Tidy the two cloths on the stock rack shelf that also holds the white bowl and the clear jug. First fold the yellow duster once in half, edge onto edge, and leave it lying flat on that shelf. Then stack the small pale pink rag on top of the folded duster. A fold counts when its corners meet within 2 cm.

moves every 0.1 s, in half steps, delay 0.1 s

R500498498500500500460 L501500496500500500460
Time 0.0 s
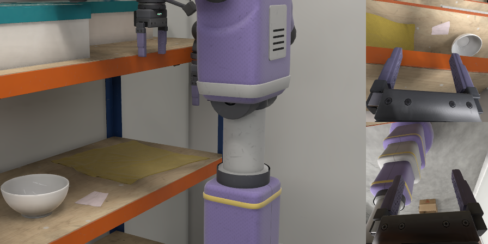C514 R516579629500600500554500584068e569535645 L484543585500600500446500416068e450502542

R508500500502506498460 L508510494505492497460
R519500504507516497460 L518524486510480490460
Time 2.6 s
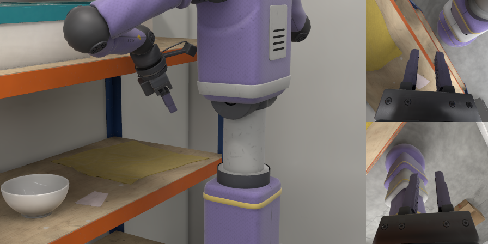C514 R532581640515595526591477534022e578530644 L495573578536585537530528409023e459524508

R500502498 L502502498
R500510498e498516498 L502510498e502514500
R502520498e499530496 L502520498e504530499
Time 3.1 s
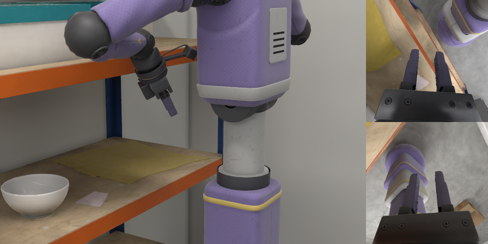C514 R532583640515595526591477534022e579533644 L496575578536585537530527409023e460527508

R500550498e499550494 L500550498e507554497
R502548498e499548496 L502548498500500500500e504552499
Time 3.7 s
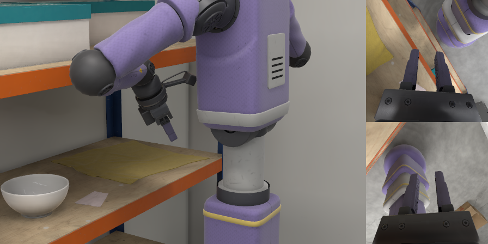C514 R532599640515595526591477534022e579548642 L496590578536585537530527409023e462544507

R502538498e498544500 L500538498e500544500
R502540498e498546500 L503542497e502548500
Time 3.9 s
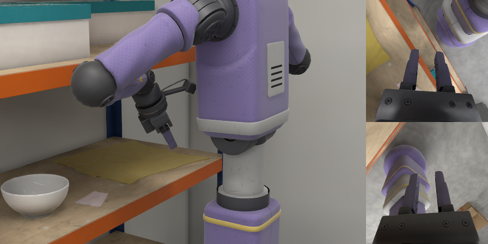C514 R532603640515595526591477534022e579553642 L495595578536585537530527409023e462549507

R502542498e498548498 L502544498e502550500
R500542498e498546498 L502542498e502548500
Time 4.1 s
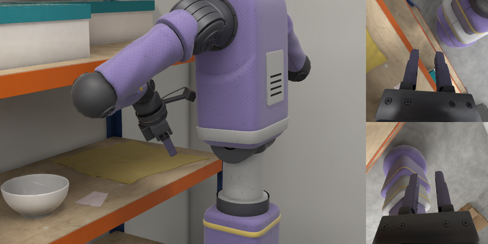C514 R532608640515595526591477534022e579558642 L496600578536585537530527409023e462554507

R500540498e496544499 L502540498e502544500
R502538498e498544500 L500538498e500544500
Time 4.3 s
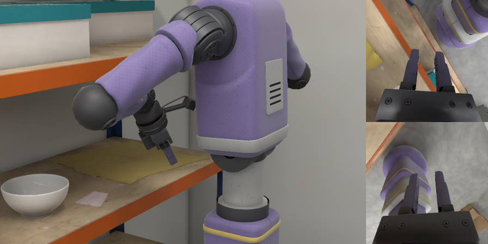C514 R532613640515595526591477534022e579563642 L496605578536585537530527409023e462560507

R502538498e498546498 L500538498e500546500
R500542498e498548498 L500542498e502548500
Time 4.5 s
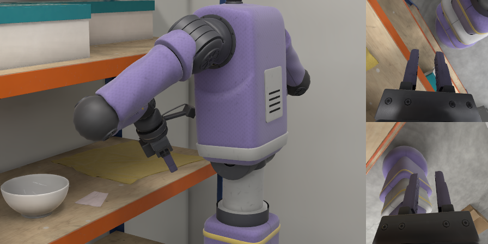C514 R532617640515595526591477534022e579568642 L496609578536585537530527409023e462565507

R500540498e497546497 L502542498e502548500
R502540498e498546498 L502540498e502548500
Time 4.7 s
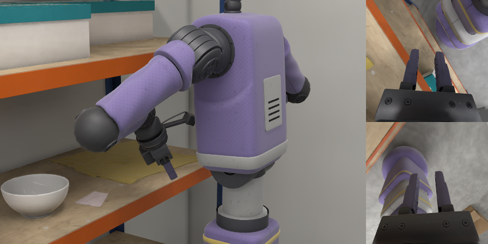C514 R532622640515595526591477534022e579573641 L496614578536585537530527409023e463570507

R502536498e498546498 L500536498e500546500
R500526498e498544500 L500526498e498544500
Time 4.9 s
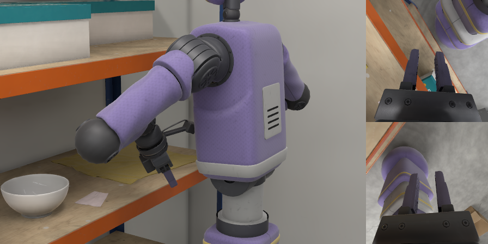C514 R532626640515595526591477534022e580578641 L496618578536585537530527409023e463575507

R500514498e499532496 L502516498e502530500
Le502512500
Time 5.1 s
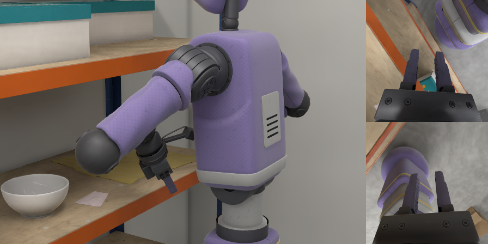C514 R532630640515595526591477534022e580582641 L496622578536585537530527409023e463580507

hold
R502502498 L500500498
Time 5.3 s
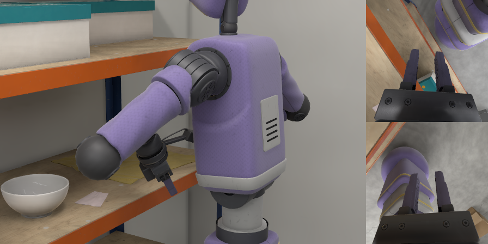C514 R532630640515595526591477534022e580584640 L496622578536585537530527409023e463582507

hold
hold
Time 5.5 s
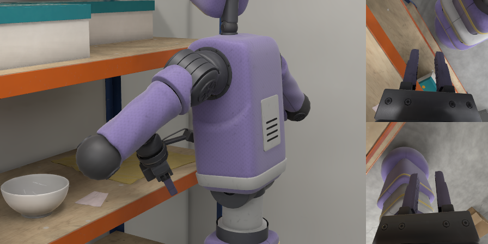C514 R532630640515595526591477534022e580584640 L496622578536585537530527409023e463582507

R493486513502512509500 L491496512500494500500
R484474527504526517500 L480490526502488500500
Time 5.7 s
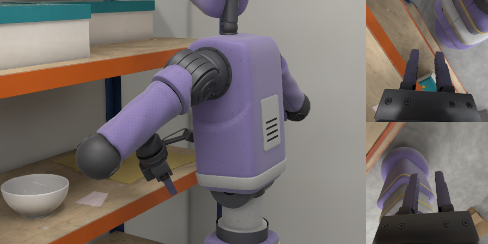C514 R532630640515595526591477534022e580584640 L495622578536585537530527409023e463582507

R476472533503530521500e497490512 L472488534502486498500
R471474536503530521500e490488518 L466488539502484498500
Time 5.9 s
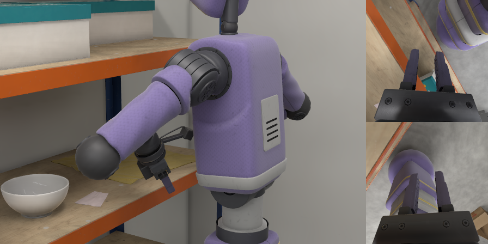C514 R530627643511596526595482524022e580583641 L493621581535585539534528410023e462582508

R466476541504530519500e482496514 L459486544502484498500
R461476544504530519500e478500515 L454484547502486498500
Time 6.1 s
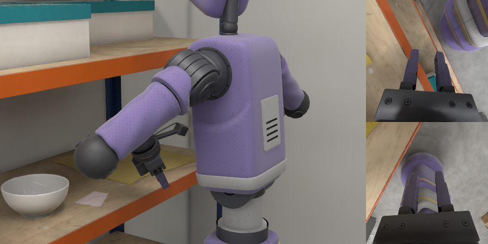C514 R527625647506596526599490513022e579582643 L489620586533585542539528412023e461583511

R457478545504530519500e471500520 L450484550502486500500
R454482547504530519500e466508515 L447484551502484500500
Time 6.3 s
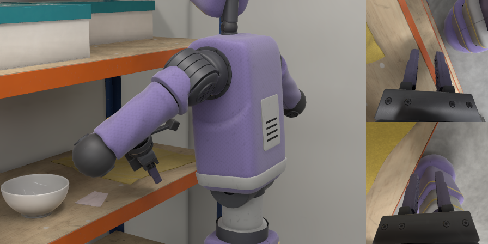C514 R523622652502596527600497501022e577581644 L484618591531584544544528415023e460583515

R452484548502530517500 L444484555502484498500
R450486550502530517500 L439484558504484499500
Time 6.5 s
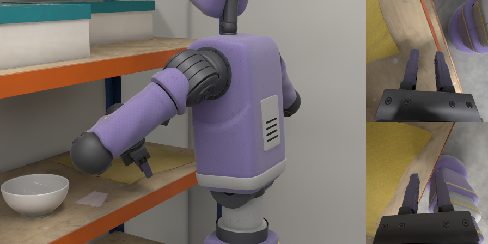C514 R517620658499596528599504490022e573582646 L478617597529584546549528418023e458583520

R447490551502530517500 L437486559504484499500
R445492551502532517500 L437488559504486499500
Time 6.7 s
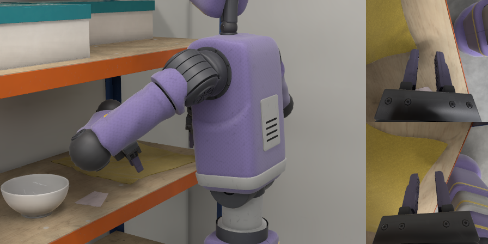C514 R512619664496596528597510478022e568584647 L471615604527583548554529421023e456583525

R444494549502532517500 L435490559504486499500
R444496547502532517500 L436492557505484497500
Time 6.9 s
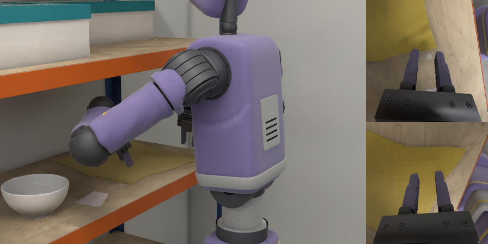C514 R505618670494595529593516466022e562587647 L464614611525582551558529424023e455582531

R447500545503532515500 L440498556505484497500
R451504542503530515500 L443502551504484499500
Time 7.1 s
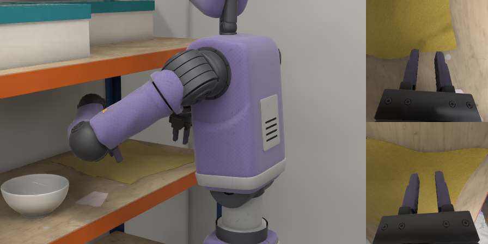C514 R499618675492595530586522455022e556588647 L457613617523581553563529428023e455581537

R459508536501528513500 L451506542504486499500
R467508525500524508500 L464508533504488499500
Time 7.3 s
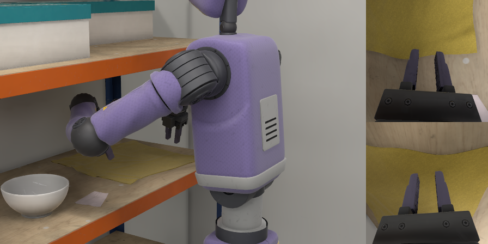C514 R493618681490594532579527445022e549589647 L451613623521580555568529432023e455580542

R483504512501514504500 L480504516
R496500501
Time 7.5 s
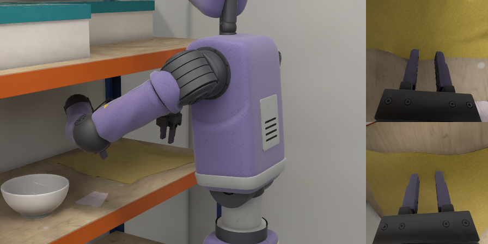C514 R489619684490594532572529437022e545589647 L446614628520579557571529436023e455580547

hold
hold
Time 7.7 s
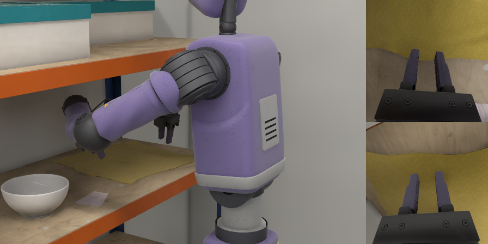C514 R489620685490594533571529436022e544589647 L445615628519579558571529436023e455579547

R495508503494500492500 L492512508
R490520508487500485500 L481526520
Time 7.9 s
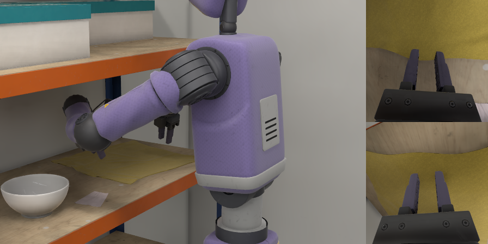C514 R489619685490594533571530436022e544589647 L446615628519579558571530436023e455579547

R487526511482498479500 L474534523
R490528510482498479500 L475536521
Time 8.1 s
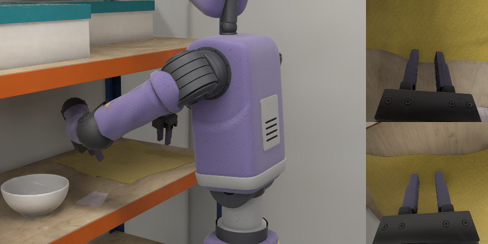C514 R487622686496596528572522435022e539587647 L443618631519579558571529436023e456579551

R493524505484500482500 L482534516500498502500
R496520501487500485500 L490530510500498502500
